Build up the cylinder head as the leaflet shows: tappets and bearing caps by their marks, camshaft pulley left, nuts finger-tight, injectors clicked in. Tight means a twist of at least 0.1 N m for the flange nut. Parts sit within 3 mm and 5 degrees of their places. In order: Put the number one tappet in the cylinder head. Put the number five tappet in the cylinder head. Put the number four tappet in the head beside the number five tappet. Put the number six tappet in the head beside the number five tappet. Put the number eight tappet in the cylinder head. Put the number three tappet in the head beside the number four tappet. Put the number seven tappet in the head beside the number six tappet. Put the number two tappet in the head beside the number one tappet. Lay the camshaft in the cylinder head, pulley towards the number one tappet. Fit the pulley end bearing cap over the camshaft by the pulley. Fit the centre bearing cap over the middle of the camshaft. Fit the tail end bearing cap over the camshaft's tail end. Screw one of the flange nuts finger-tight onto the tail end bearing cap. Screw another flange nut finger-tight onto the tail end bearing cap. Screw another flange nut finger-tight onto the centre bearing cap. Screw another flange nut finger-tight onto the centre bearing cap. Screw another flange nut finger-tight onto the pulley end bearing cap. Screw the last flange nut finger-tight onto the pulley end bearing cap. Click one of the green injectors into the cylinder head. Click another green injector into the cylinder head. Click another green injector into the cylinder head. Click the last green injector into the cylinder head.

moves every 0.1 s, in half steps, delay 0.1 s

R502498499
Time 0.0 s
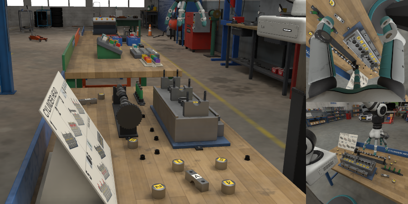C515 R540520655500600500516500401158t500410647i585472647m553573647r447573647l415472647e613400613

Ri502499499l498499499
Ri510497495l490497495
Ri519494489l481494489
Ri518494489l482494489
Ri516495489l484495489
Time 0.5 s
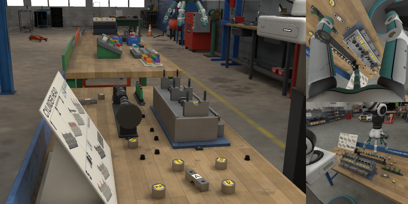C515 R540520655500600500516500401158t500410647i598468640m553573647r447573647l402468640e613400613

Ri512496491l488496491
hold
hold
R502496499
R501484497t500504500m498497500r502497500
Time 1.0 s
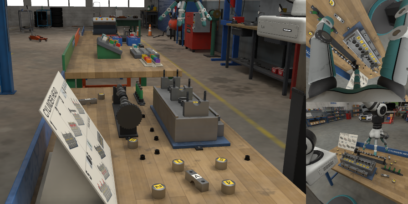C515 R540520655500600500516500401158t500410647i612463630m553573647r447573647l388463630e613400613

R500472487500502500500t500507500m496494500r504494500
R497480456500504500500t500510500m494492500r506492500
R496498425500506500500t500510500m494492500r506492500
R493518405500508500500t500509500m494492500r506492500
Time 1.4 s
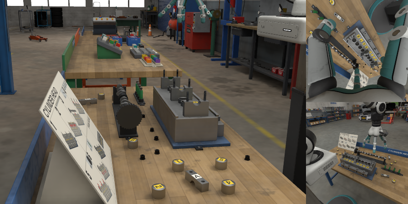C515 R540517653500600500515500401153t500415647i613463629m550568647r450568647l387463629e615399610

R490530397500510500500t500507500m494491500r506491500
R489536395498510501500t500505500m494491500r506491500
R489538395498510501500t500505500m494491500r506491500
R490538397498512501500t500506500m493491500r507491500
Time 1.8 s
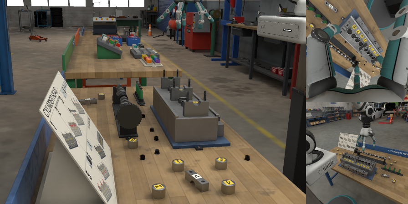C515 R537522630500600501508500400126t500427647i613463629m541556647r459556647l387463629e615399605

R490538397498514501500t500507500m493491500r507491500
R492538396498514501500t500508500m493491500r507491500
R491538395498514501500t500508500m493491500r507491500
R489538395498516501500t500508500m493491500r507491500
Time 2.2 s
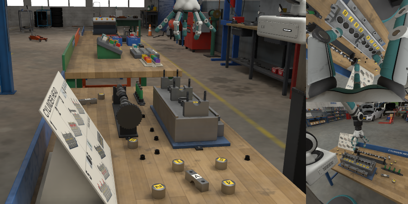C515 R535531607500600500498500400103t500435647i613463629m533546647r467546647l387463629e610400601

R490538397498516501500t500508500m493491500r507491500
R490538397498516501500t500509500m493490500r507490500
R490536397498516501500t500510500m493490500r507490500
R490536397498516501500t500510500m493490500r507490500
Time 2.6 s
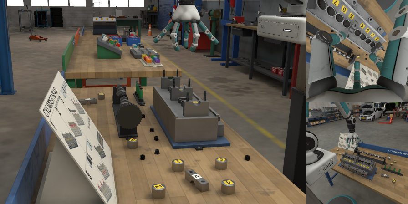C515 R532539584500600501486501401079t500446647i613463629m525535647r474535647l387463629e602403594

R490536397498516501500t500511500m497495500r503495500
R490538397498516501500t500511499m497496499r503496499
R490538397498516501500t500511499
R488538398498516501500t500506500
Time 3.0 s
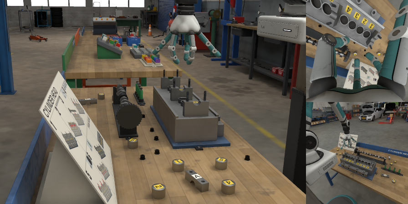C515 R530547564501600501476501403058t500457647i613463629m520527647r480527647l387463629e594409584

R488536398498516501500t500505500
R490536399498516501500t500499500
R490538399498516501500t500510496i499501501m494492497r506492497l501501501
R490540399498516501500t500501500i500500499m500499500r500499500l500500499
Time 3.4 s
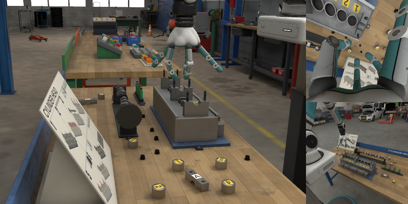C515 R527555541501600501464501407050t500466647i613463629m519526646r481526646l387463629e587417571

R489544402498516501500t500505499i499500500m498497499r502497499l501500500
R491550405498514501500t500498502i501499499m503504502r497504502l499499499
R491556407499512503500m502503501r498503501
R492564414499512503500
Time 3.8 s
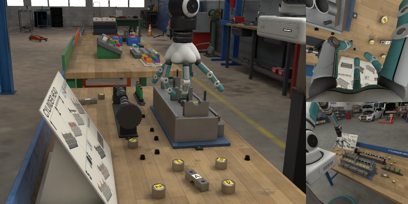C515 R525566517501600501452501412042t500470645i612463629m517523646r483523646l388463629e581429558

R492572420498512501500
R491580431498512501500
R494588443498510501500
R496594461498508501500
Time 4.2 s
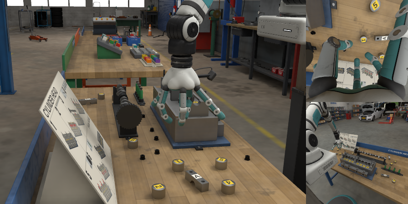C515 R523582499500600501444501417047t500469647i613463629m519526646r481526646l387463629e577447546

R498592477498508501500
R499572492
R500548500
R501522502
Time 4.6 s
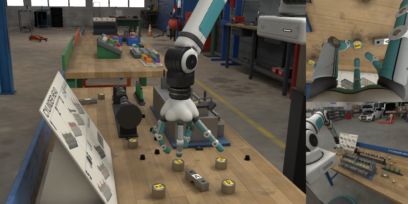C515 R522601492501600501440501420048t500469647i613463629m519526646r481526646l387463629e574465540

hold
R501496502498502501500
hold
hold
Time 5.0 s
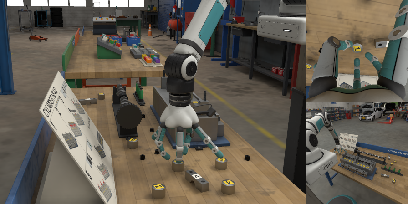C515 R522604492500600500439500420048t500469647i613463629m519526646r481526646l387463629e573467540

hold
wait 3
R505510502t500501500m499499500r501499500
R505522502t500505500m497496500r503496500
R505524502t500508500m495494500r505494500
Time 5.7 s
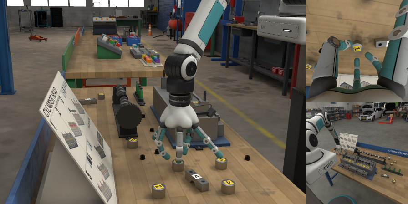C515 R522605492500600500439500421047t500469647i613463629m519526646r481526646l387463629e573468540

R503518501t500505500m497496500r503496500
R503508501t500505500m497496500r503496500
Rt500502500
Rt500506498i499501501m497496498r503496498l501501501
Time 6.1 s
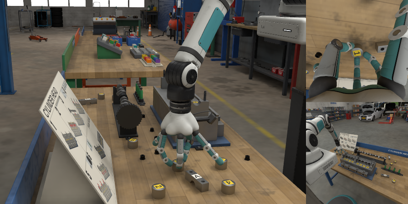C515 R523610492500600500439500421035t500475647i613463629m515521647r485521647l387463629e573471539

Rt500512494i497502503m494491495r506491495l503502503
Rt500518490i494502505m491487492r510487492l506502505
R501494502i494502505m491487492r510487492l506502505
R501476502501502502500t500518490i494502505m490486492r510486492l506502505
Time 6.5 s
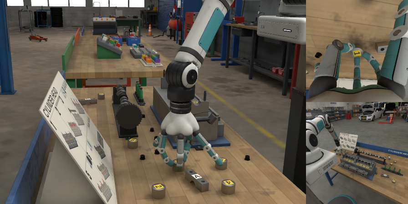C515 R523610492500600500439500421030t500478646i610464632m514519646r486519646l390464632e573471539

R501452504501504502500i494502505l506502505
R503422508500512500500i494502505m490486491r510486491l506502505
R506400515499520498500t500519489i494502504m489485491r510485491l506502504
R508392527500526500500i495502503l505502503
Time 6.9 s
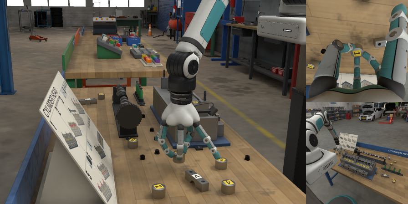C515 R523601493500600500436500423029t500478646i603467638m513519646r487519646l397467638e574463540

R512396538500530500500i497501502l503501502
R514402550500532500500i495501503l505501503
R516408560500534500500
R518418572501536497500
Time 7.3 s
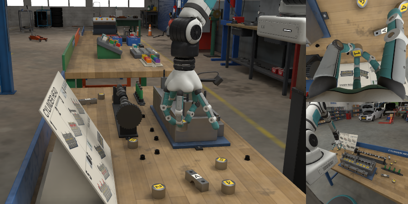C515 R525579500499600500421499439029t500478646i598468641m513519646r486518646l402468641e578442547

R522428582501538497500
R524438589500540500500
R525446595500540500500
R526456599502538499500
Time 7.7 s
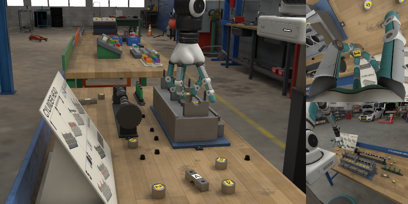C515 R529563517499600500407499463029t500478646i594469643m513519646r486518646l406469643e584425559

R527466601502538499500
R527482603500536500500
R527500603500534500500
R522532590502530499500
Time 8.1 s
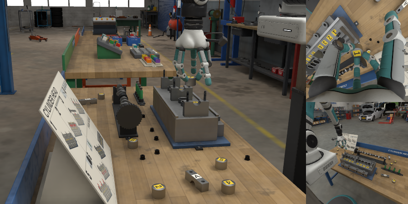C515 R534556538499600499400499491029t500478646i594469643m513519646r486518646l406469643e590414571

R518560572502528499500
R513580546500524500500
R508584527500518500500
R505568513500510500500i499501500m490485491r512486491l501501500
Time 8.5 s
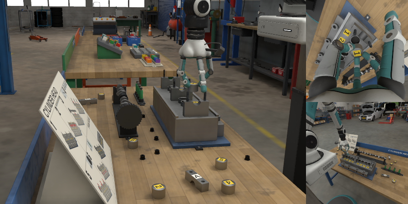C515 R538568553500600500401500512029t500478646i594469643m513519646r486518646l406469643e585417575

R504546505500506500500
R503520503
Ri497501501r511486491l503501501
R501498502
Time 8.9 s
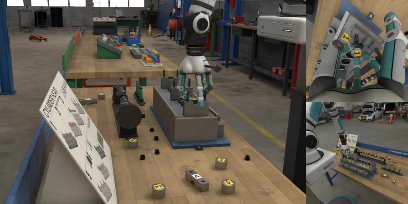C515 R539579555500600500402500518029t500478646i593470643m513518646r487519646l407470643e578424572

hold
hold
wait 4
R503504501
R503510501
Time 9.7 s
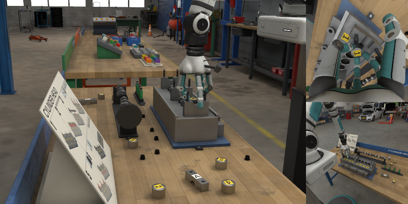C515 R538579555500600500402500518029t500478646i590471644m513518646r487519646l410471644e578424572

R501516502
R501518502
R501516502
R503512501
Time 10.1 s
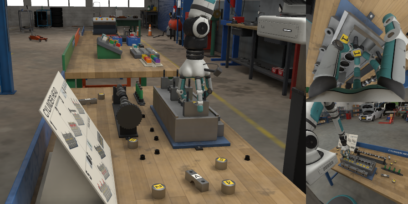C515 R538583554500600500402500518029t500478646i590471644m513518646r487519646l410471644e576427571

R501506502
hold
R501500504
hold
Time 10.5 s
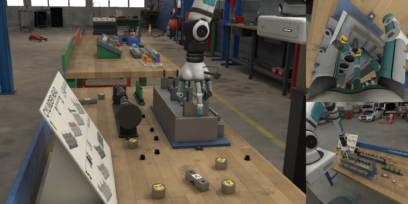C515 R538585554500600500402500518029t500478646i590471644m513518646r487518646l410471644e575428571

Rt500515492i499500501m492489493r508489493l501500501
Rt500505498i499500500m497496498r503496498l501500500
Rt500499500i500500499m500501500r499500500l500500499
Ri501500500r500501500l499500500
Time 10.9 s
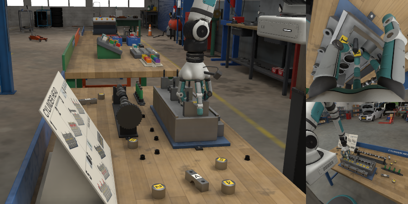C515 R538585554500600500402500518030t500477646i589471645m514518646r487519646l411471645e575428571

Rt500500499i501500500m500501500r500501500l499500500
Rt500500499m500501500r500501500
Rt500498500m502502500r498502500
Rt500493500i507498496m504506500r496506500l493498496
Rt500493500i513496492r495507500l487496492
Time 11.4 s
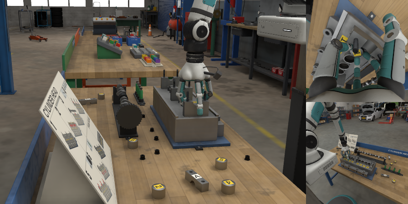C515 R538585554500600500402500518034t500475646i590471644m515520646r486520646l410471645e575428571

Rt500495500i516495490r494507500l484495490
R503494501i515495490l485495490
R503476501r495504501
R503454501i506498495r499500501l494498495
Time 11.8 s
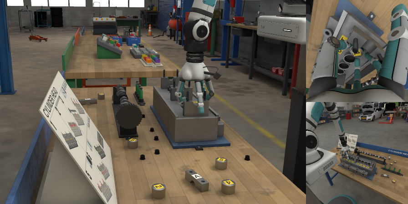C515 R538584554500600500402500518048t500468646i606466635m518525646r481527646l394466635e575428571

R503424501i503499497r501498500l497499497
R503404497i502499498r502497500l498499498
R507408478
R513430459
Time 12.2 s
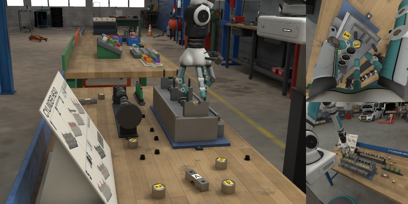C515 R539570554500600500402500518049t500468646i612464630m519526646r480527646l388464630e584418575

R520468433i501500499l499500499
R525504416
R524536410
R526554414
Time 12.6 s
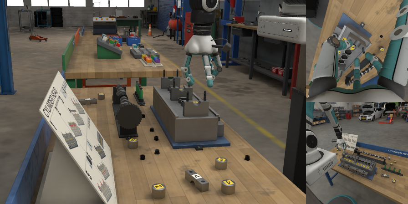C515 R542561543500600500402500518048t500468646i612464629m519526646r481526646l388464629e591415570

R525562418
R524566421498502501500
R524568421
R524568421
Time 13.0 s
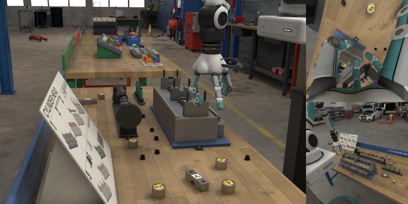C515 R547575522500600501402500518048t500468646i613464629m519526646r481526646l387464629e587425556

R525568423
R524570425
R520572433
R516570445
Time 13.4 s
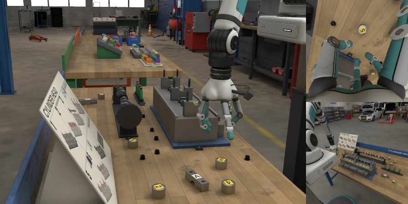C515 R551589506500600501402500519048t500468646i613464629m519526646r481526646l387464629e586439542

R510558469
R505542490
R502522499
hold
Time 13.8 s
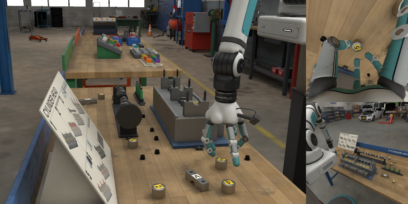C515 R554604496500600501402500519048t500468646i613464629m519526646r481526646l387464629e585452535

hold
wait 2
R501496504
hold
R501496504
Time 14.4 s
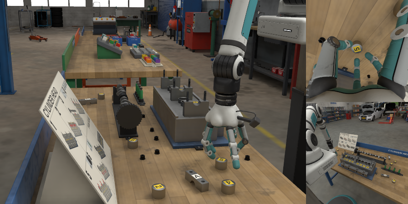C515 R554605496500600500402500519048t500468646i613464629m519526646r481526646l387464629e585452534

hold
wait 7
R503510501500502500500t500502500m499498500r502498500
R503522501t500506500m497495500r504495500
R501524502t500509500m495493500r506493500
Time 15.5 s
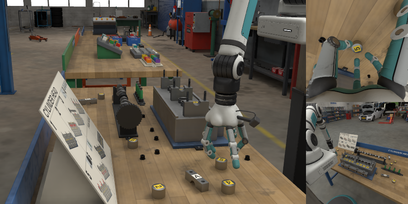C515 R554605496500600500402500519047t500469646i613464629m518525646r481525646l387464629e585453534

R501518502t500501500m499499500r501499500
R501510502t500508497i496501503m495494497r505493497l504501503
Rt500501500i499500500m499499500r501498500l501500500
Rt500503501i501500499m498497501r502497501l499500499
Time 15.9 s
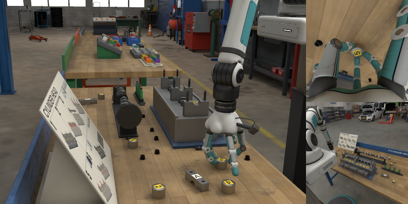C515 R554610496500600500402500519035t500475646i612464630m515521646r485520646l388464630e584457533

Rt500502499i501499499m499498499r502498499l499499499
Rt500511494i499500502m494492495r506491494l501500502
R503494503t500518489i495501504m490487491r510486490l505501504
R501476502i494502505l506502505
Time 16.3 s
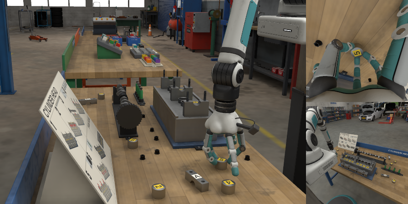C515 R554610496500600500402500519031t500477646i612463630m514519646r487519646l388463630e584457533

R501452502t500518490i494502505m490487492r510486492l506502505
R499424509i494502505r510486491l506502505
R500404517i494502505l506502505
R497396527i494502504l506502504
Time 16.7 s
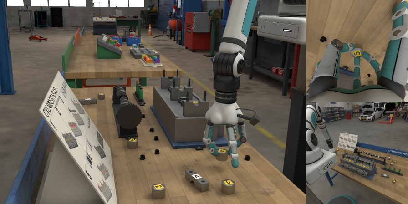C515 R554601497500600500402500519029t500478645i605466635m513518645r487518645l395466635e586449536

R494398536i494502504l506502504
R491404550i494502504l506502504
R487412562500498500500i493502504l507502504
R485424574i493502504l507502504
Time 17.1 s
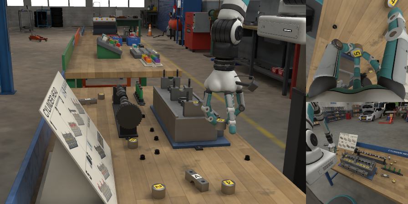C515 R553579504500600500402500519029t500478645i598468640m513518645r487518645l402468640e590431546

R484434583
R483446592502500499500i496502502l504502502
R480456597
R480466601
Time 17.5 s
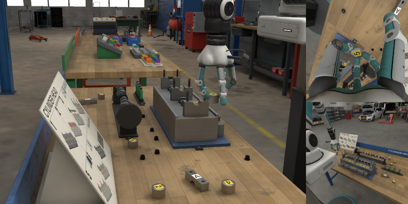C515 R549565521500600499402500518029t500478645i592470644m513518645r487518645l408470644e593418560

R479474604
R479482606
R479486606502498499500
R479490606
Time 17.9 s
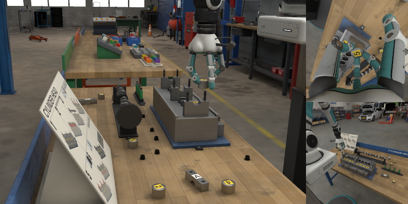C515 R544560543500600499402500518029t500478645i590471645m513518645r487518645l410471645e593412573

R477494606
R479496606
R477494606501500502500
R477492606
